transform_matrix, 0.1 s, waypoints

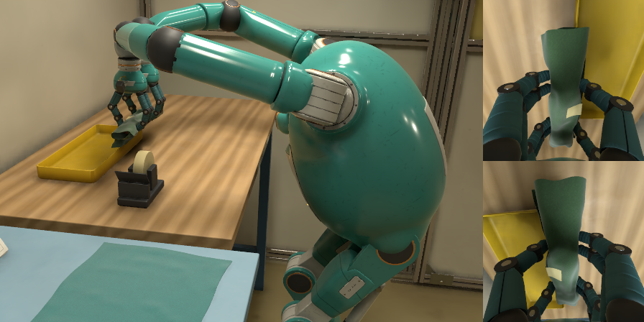R 582 -61 954, 0 1 -100, -100 0 0, 39, tips 0 -29 145, 12 27 147, -12 27 146. L 580 39 953, 1 1 -100, 100 -1 1, 39, tips 0 31 146, 12 -25 147, -12 -25 148. Base. Camera 49 1299 1364, 16 -92 -36, -98 -19 3
right matrix: 0.002 -1.000 0.004 0.582 -1.000 -0.002 0.005 -0.061 -0.005 -0.004 -1.000 0.954; gripper: 0.039; thumb: 0.000 -0.029 0.145; index: 0.012 0.027 0.147; middle: -0.012 0.027 0.146
left matrix: 0.006 1.000 0.005 0.580 1.000 -0.006 0.007 0.039 0.007 0.005 -1.000 0.953; gripper: 0.039; thumb: 0.000 0.031 0.146; index: 0.012 -0.025 0.147; middle: -0.012 -0.025 0.148
base: 0.000 0.000 0.000

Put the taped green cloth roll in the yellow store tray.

right matrix: 0.005 -1.000 0.004 0.580 -1.000 -0.005 0.006 -0.062 -0.006 -0.004 -1.000 0.956; gripper: 0.024; thumb: 0.000 -0.003 0.136; index: 0.012 0.006 0.141; middle: -0.012 0.007 0.141
left matrix: 0.002 1.000 0.008 0.580 1.000 -0.002 0.007 0.039 0.007 0.008 -1.000 0.955; gripper: 0.024; thumb: 0.000 0.004 0.136; index: 0.012 -0.003 0.140; middle: -0.012 -0.003 0.140
base: 0.019 0.025 -0.001
